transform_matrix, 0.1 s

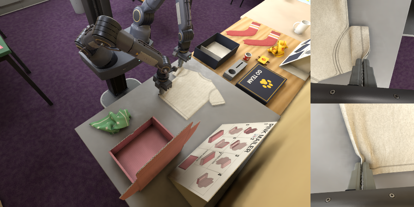R 465 -14 26, 0 0 -100, 100 -1 0, 3. L 399 226 49, 0 0 -100, -100 0 0, 2. Base. Camera 878 -477 832, -39 39 -83, 69 73 2
right matrix: 0.005 1.000 0.000 0.465 1.000 -0.005 -0.003 -0.014 -0.003 0.001 -1.000 0.026; gripper: 0.003
left matrix: -0.003 -1.000 0.001 0.399 -1.000 0.003 -0.004 0.226 0.004 -0.001 -1.000 0.049; gripper: 0.002
base: 0.000 0.000 0.000

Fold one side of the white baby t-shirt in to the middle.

right matrix: 0.005 1.000 -0.009 0.469 1.000 -0.005 -0.003 -0.014 -0.003 -0.009 -1.000 0.032; gripper: 0.005
left matrix: -0.003 -1.000 -0.005 0.413 -1.000 0.003 -0.004 0.226 0.005 0.005 -1.000 0.064; gripper: 0.000
